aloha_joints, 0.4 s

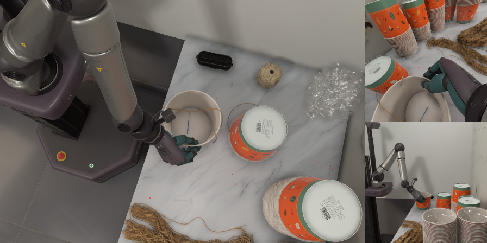R joints -15 41 -29 129 -15 -38 95, 533 -54 117, 55 46 -70, 52 -84 -14, 0, tips 15 38 125, 21 50 125, 4 50 125, -13 48 122, -27 48 110. Torso joints 660. Camera 536 -207 1018, -7 23 -97, 96 29 0
[-0.262, 0.710, -0.500, 2.255, -0.261, -0.660, 1.651, 0.00, 0.015, 0.038, 0.125, 0.021, 0.050, 0.125, 0.004, 0.050, 0.125, -0.013, 0.048, 0.122, -0.027, 0.048, 0.110, 0.660]

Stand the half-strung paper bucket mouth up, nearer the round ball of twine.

[-0.262, 0.709, -0.499, 2.255, -0.260, -0.659, 1.650, 0.04, 0.015, 0.033, 0.125, 0.021, 0.055, 0.125, 0.004, 0.054, 0.125, -0.013, 0.052, 0.122, -0.027, 0.052, 0.110, 0.660]
